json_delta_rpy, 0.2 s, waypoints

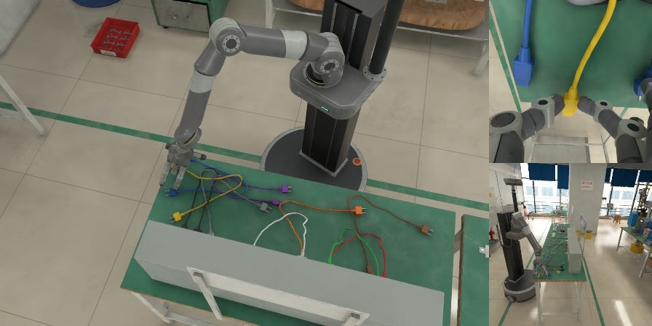R 619 -325 820, 18 -29 -94, 89 45 3, 15, tips 0 -20 174, 30 98 175, 0 18 177, -30 96 176. Base. Camera 1091 554 2471, -35 -35 -87, -64 77 -5

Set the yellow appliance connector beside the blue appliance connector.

{"arm": {"position": {"x": 0.0, "y": 0.6, "z": -0.8}, "rotation": {"roll": -0.8, "pitch": 1.0, "yaw": 0.2}, "grip": 0.05, "thumb": {"thumb_x": 0.0, "thumb_y": 0.4, "thumb_z": -0.5}, "index": {"index_x": 0.0, "index_y": -0.1, "index_z": 0.0}, "middle": {"middle_x": 0.0, "middle_y": -1.4, "middle_z": -0.4}, "ring": {"ring_x": 0.0, "ring_y": -0.4, "ring_z": 0.2}}, "base": {"forward": 0.4, "left": 0.0, "turn_left": 0.0}}
